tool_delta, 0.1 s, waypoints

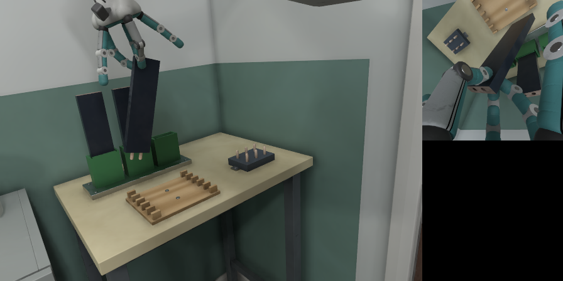R -168 21 679, 23 96 16, -60 1 80, 11, tips 0 -14 146, 97 -32 141, 8 11 145, -6 11 145, -100 -32 140. Base. Camera 337, -3 31 95, 99 10 0

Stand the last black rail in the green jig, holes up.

R449549491501473499513t500537466i495501502m486471475r512471476l504501502 B500500500
